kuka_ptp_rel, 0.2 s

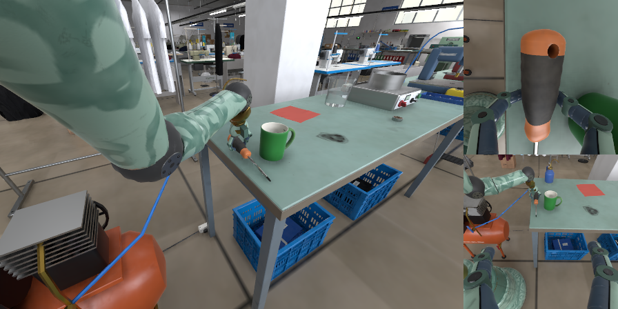R joints 46 43 -31 118 101 -73 52, 349 -42 1184, 3 86 -51, 100 3 9, 83, tips 0 -50 96, 0 49 97. L joints 8 27 27 79 14 -78 151, 333 479 886, 23 26 -94, 97 -2 23, 26, tips 0 17 95, 0 -19 96. Torso joints 510. Camera 75 78 1159, 42 73 -54, 87 -50 0

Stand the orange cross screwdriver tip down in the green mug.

L: PTP_REL {A1 -2.96, A2 0.63, A3 0.02, A4 9.98, A5 -1.55, A6 -1.73, A7 -1.48}
L: GRIP(11.2)
